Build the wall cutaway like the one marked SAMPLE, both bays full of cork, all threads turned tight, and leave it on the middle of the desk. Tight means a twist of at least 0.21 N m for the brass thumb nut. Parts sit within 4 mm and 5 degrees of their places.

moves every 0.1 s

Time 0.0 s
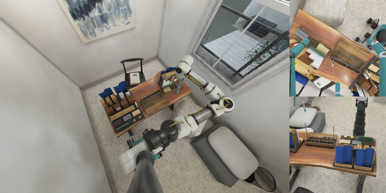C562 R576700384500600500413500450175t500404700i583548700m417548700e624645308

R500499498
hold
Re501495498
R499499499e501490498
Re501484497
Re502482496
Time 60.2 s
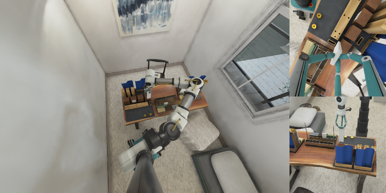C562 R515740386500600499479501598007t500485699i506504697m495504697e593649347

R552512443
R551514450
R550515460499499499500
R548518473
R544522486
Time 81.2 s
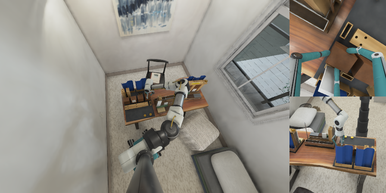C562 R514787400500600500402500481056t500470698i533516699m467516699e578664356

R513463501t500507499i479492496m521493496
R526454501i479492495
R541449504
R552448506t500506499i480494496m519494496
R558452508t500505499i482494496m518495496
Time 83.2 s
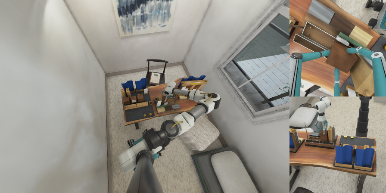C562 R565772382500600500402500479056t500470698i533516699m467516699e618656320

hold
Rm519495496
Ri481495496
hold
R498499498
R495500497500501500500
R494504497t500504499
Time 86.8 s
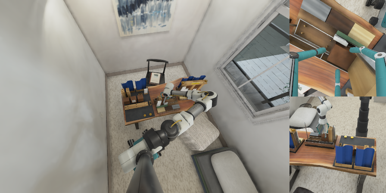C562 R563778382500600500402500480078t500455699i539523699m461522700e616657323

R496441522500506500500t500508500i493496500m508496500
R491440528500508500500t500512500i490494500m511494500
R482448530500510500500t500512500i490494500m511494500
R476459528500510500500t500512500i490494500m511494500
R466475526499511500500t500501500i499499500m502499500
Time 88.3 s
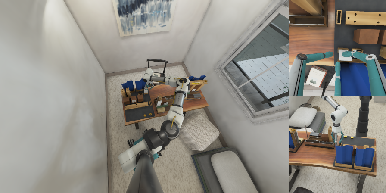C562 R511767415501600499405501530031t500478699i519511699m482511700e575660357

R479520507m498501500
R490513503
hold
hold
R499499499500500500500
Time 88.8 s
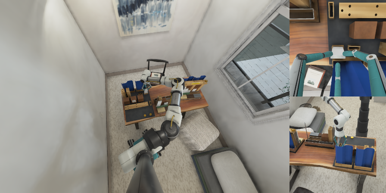C562 R506772418500600500405500532033t500477700i520512700m480512700e568664359

hold
hold
R500498498
R500502498
R500509499
R499515499t500506500i495497500m505497500
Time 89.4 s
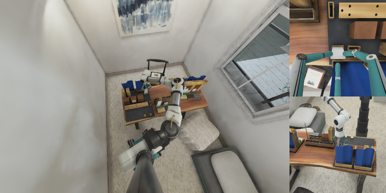C562 R506773418500600500405500532033t500477700i520512700m480512700e568664360

R499517499t500511500i490494500m510494500
R500514499t500507500i494496500m506496500
Rt500505499i493496498m507496498
Rt500510496i487493494m514492494
Rt500515494i480490492m521488491
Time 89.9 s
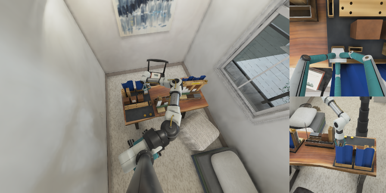C562 R506779418500600500405500532012t500488699i510504698m488508699e566667360

Ri483494494m521487491
R499499498i489500497m522485490
Ri490502497m519486491
Ri489503497m519485491
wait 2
R500491498i488504497m519484491
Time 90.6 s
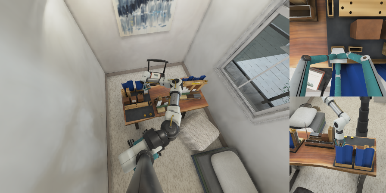C562 R506779418500600500405500532007t500491697i505500696m487508699e566667360

R500483498
R502474498i488505497m519483491
R505470496
R516464491i487495494m521488491e524482493
R529460486501501500500e536480488
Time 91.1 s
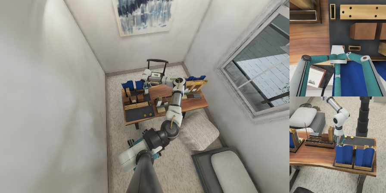C562 R509768417500600500405500532006t500492697i505500696m487508700e571663358

R544457480e552479478
R555458475e558482471
R563464470501501500500m519486492
R567471467501501501500
R569479464501502501500i486498495m518485492
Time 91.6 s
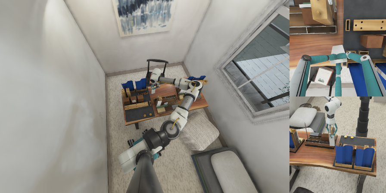C562 R532754406499600503406498534006t500492697i506499696m488509699e595656345

R569484462501502501500
R566486459501502500500
R560486457502501500500
R549487453502501500500e541500441
R537489450e535501443
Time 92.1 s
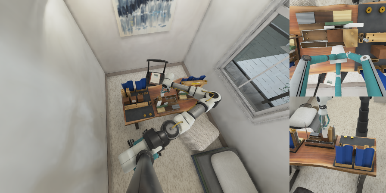C562 R557748390498600506407496536006t500492697i505499696m488509699e617654321

R524494446501501500500m518484491e528504447
R514498444
R503503450500501500500
R496508460500501500500
R491513474
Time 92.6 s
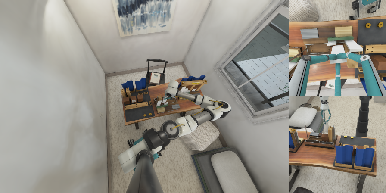C562 R561749370498600507407496537006t500492697i505499696m487508699e626655304

R490516486
R493512493t500510496i486499495
R496507497
hold
hold
hold
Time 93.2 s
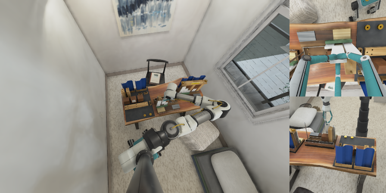C562 R559753368498600506407496537006t500492697i505499696m487508699e626654304

hold
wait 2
Ri486500494m518484491
hold
R499499499
Ri488496495
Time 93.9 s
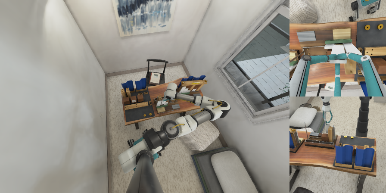C562 R559753368498600506407496537006t500493696i505500696m486507699e626654304

Rt500509497m522488491
hold
R498498498501499500500
R497498498503497500500m519486491
R496498497504495500500
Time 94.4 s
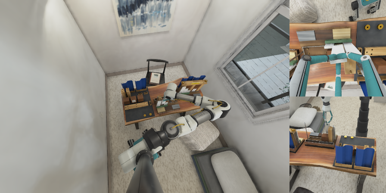C562 R558753368498600507407495536006t500492697i506499696m488509699e626654304

R496499496505493500500
R496501496504494500500
R496504498m518485491
R497507500
R497508501
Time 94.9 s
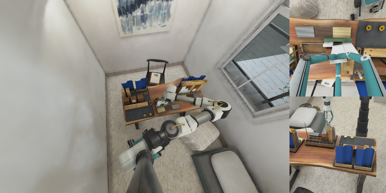C562 R557754368497599512405494529006t500492697i506499696m488508699e626654303

R498507500
R499504499m518484491
hold
hold
hold
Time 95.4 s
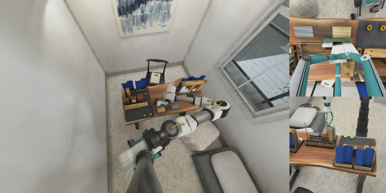C562 R557757368497599512405494529006t500492697i505499696m487508699e626654304

R499506499500502500500
R499514499499505500500
R499520499499507499500
R499522500499507499500m517484491
R500522500499507499500
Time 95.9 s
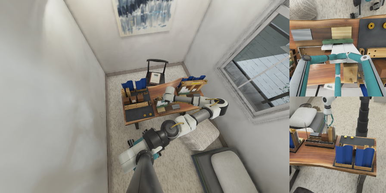C562 R557764368499599511407495536006t500492697i505499696m487508699e624654308

R499521499499507500500
R500514499500505500500
hold
hold
R499499499
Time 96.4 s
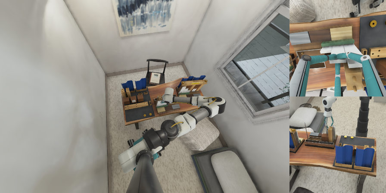C562 R557769368499599510409495541006t500492697i505499696m487507699e623655311

hold
hold
R499501499500498500500
R499503499500497500500
R499505499
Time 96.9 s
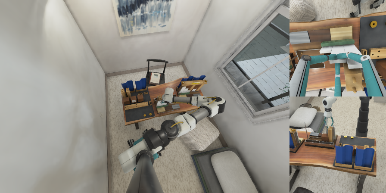C562 R557769368499599510408495539006t500492697i505499696m487507699e622655312

R499506499
R500505499500499499500
Rm517483491
hold
R499499498500500500500
hold
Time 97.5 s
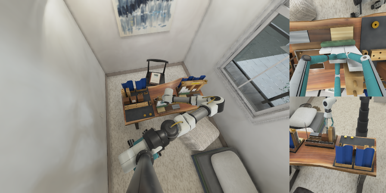C562 R557771368500600510408496538006t500492697i505499696m487507699e622655313

hold
hold
R500503499500499500500
R500508499
R500510498
R499509498500499500500t500508497i491498497m513488494
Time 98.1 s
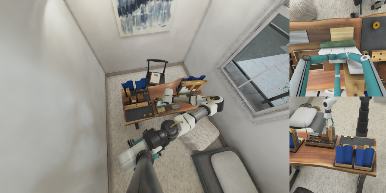C562 R557774368499600510407496538006t500492697i505499696m487507699e621655314

Rt500503499i497499499m504496498
Rt500499500i501500500m499500500
Rt500499500i501501500m499500500
Rt500498500i502501500m499500500
Rt500498500i502501500m499501500
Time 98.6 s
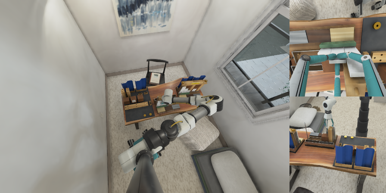C562 R557775368499600510407496537011t500490697i507500696m484508700e621656315

Rt500493501i507505501m496503500
Rt500492501i508507502
Rt500493502i508508503m498501500
hold
Rt500498501i503503501m501500500
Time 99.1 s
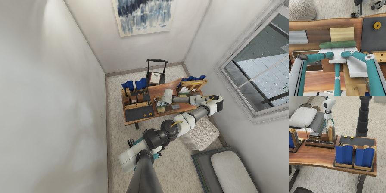C562 R557775368499600510407496537028t500480699i517509699m481510700e621656315

hold
Ri501501500
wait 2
R500489499i500501500
R500478499
R502467498e509498480
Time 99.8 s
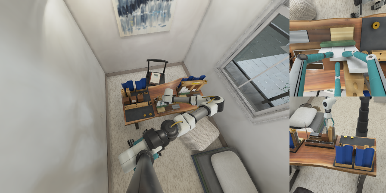C562 R557771368499600510407496537029t500479699i518511699m481510700e622655313

R503461496500499499500e511499478
R502456499499497499500
R497453503499495499500
R483452510498493499500
R467454515498491499500t500497500i503501500m498502500
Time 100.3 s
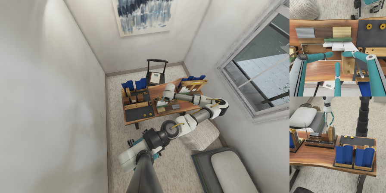C562 R555753370500600509405497531030t500479699i518511699m481511700e624654308

R451460521498489499500t500491500i508504500m493504500
R442469525498488499500t500486500i512507500m488507500
R438483528498487499500t500484500i514508500m486508500
R437498529498486499500t500485500i514508500m486508500
R436516527498485499500t500490500e449500560
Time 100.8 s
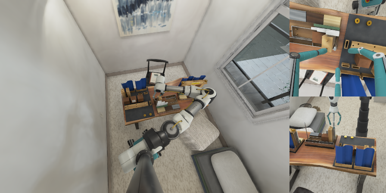C562 R532745381500600505401499514073t500457700i537521699m463521700e612655329

R434530525498484499500
R434540522498484499500
R434545520498484500500
R436548519498485500500
R438550518498486500500
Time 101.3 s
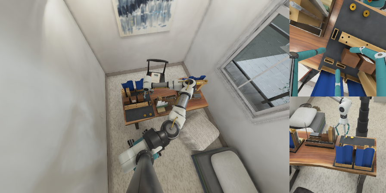C562 R505763391501600501400501491078t500454699i540523699m461523700e586658351

R446549515499489500500e440521527
R455546512500491501500
R469538507
R481530504
R491518501
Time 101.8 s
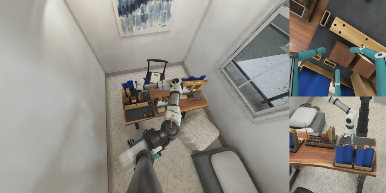C562 R490780395500600500402500481078t500454699i540523699m461523700e566667360

hold
R500501499500500500500
R500499498
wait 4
R500498498
hold
hold
hold
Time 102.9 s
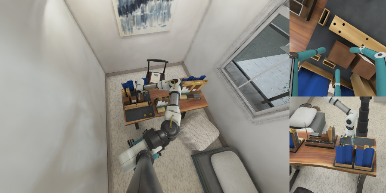C562 R490781395500600500402500481078t500454699i540523699m461523700e565668360

R500505498
R501512498t500503500i498499500m503499500
R501516498t500508500i493496500m507496500
R500515498t500501500i498499500m502499500
Rt500506499i492495499m508495498
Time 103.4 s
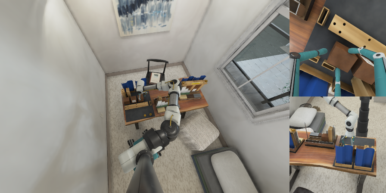C562 R490786395500600500402500481069t500458699i536520699m465520700e564670360

R500504498t500512498i485491498m516491497
R500500499t500519496i478487495m522487494
Rt500513497m521489495
Ri479491495m521491495
Rt500507499
hold
Rm521492495
R501494499i479492495
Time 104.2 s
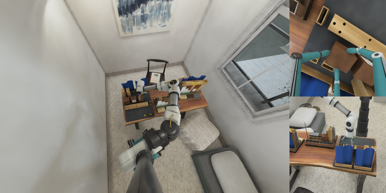C562 R490787395500600500402500481056t500469698i533516699m468516699e564671360

R504485499
R514475501e518484497
R529468504
R547466506
R562466508
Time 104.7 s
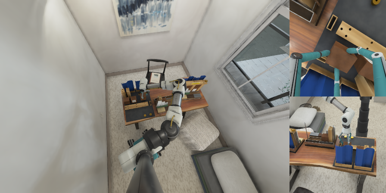C562 R501777397500600500402500481056t500469698i533516699m468516699e572665358

R572467509500499500500
R576468508
R578469508m522493495
R578470506e551484465
R578471505
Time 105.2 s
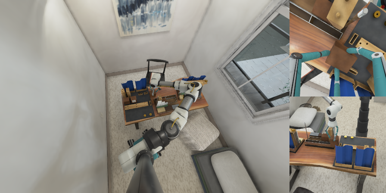C562 R532764401500600500402500480056t500469698i533516699m468516699e595658345

R577472503i479493495
R573475497
R567479491m522493495
R554483482i478493495
R539487472
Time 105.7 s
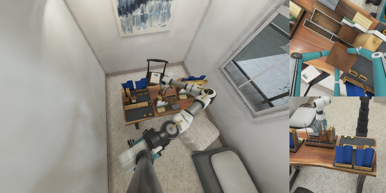C562 R560756398499600500402500480056t500470698i533516699m468516699e612655328

R524492463
R513497455
R506503458500499500500
R502510467
R500511480
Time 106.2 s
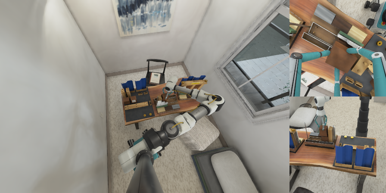C562 R565756383500600501402500479056t500470698i533516699m468516699e620654315

R499508490m522494495
R499503496
hold
hold
hold
R496498498500501499500i478494495
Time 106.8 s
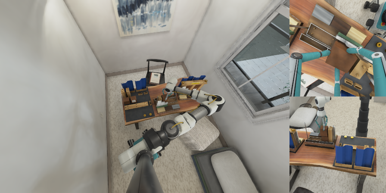C562 R565758382500600500402500479056t500470698i533516699m468516699e621654315

R494499498
R493501498t500506499
R494504498t500505499i483495497m517495497
Rt500502500i494498499m506498499
R498502498t500499500i501500500m499500500
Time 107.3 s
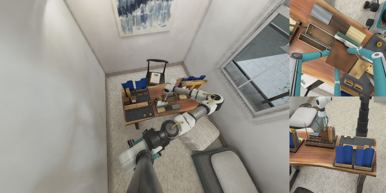C562 R563759382501600500402501480057t500469698i533516699m467517699e620655316

Rt500499500i501501500m499501500
Rt500498500i501501500m499501500
Rt500498500i502502500m499502500
Rt500493500i504504500m496504500
Rt500489501i506505500m494505500
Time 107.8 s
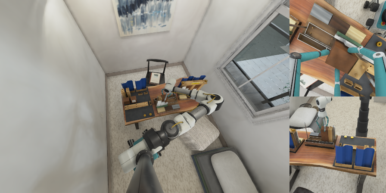C562 R563760381500600500402500480065t500465698i537519699m464519699e620655316

Ri503504500m496504500
Rt500495501
Rt500498501
Ri499500501m500500501
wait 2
R499488498
